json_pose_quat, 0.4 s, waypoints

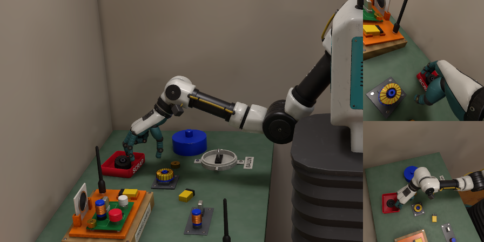R 602 -229 70, 6 2 -100, 93 37 7, 62, tips 14 8 124, 24 85 126, 6 85 125, -10 41 66, -22 39 60. Base. Camera 66 1303 827, 24 -89 -38, -97 -24 -6
{"arm": {"position": [0.602, -0.229, 0.070], "rotation": [0.022, 0.559, 0.829, 0.025], "gripper": 0.062, "thumb": [0.014, 0.008, 0.124], "index": [0.024, 0.085, 0.126], "middle": [0.006, 0.085, 0.125], "ring": [-0.010, 0.041, 0.066], "little": [-0.022, 0.039, 0.060]}, "base": [0.000, 0.000, 0.000]}

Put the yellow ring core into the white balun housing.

{"arm": {"position": [0.530, -0.196, 0.070], "rotation": [0.000, 0.350, 0.937, 0.002], "thumb": [0.015, 0.008, 0.124], "little": [-0.021, 0.039, 0.060]}}
